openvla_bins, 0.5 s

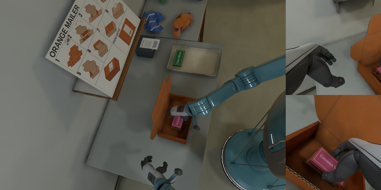R 187 120 1107, 18 41 89, -93 -23 29, 47, tips 15 14 125, 21 76 126, 4 76 125. L 62 288 908, 33 -14 93, 93 23 -29, 50, tips 15 -14 125, 21 -79 125, 4 -79 125. Base. Camera 1906, -18 -41 -89

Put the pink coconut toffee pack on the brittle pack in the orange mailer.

130 134 140 128 128 128 86 128 128 128 128 128 128 128 128 128 128 128 128 128 128 128 133 128 128 128 128 128 128 128 128 128 128 128 128
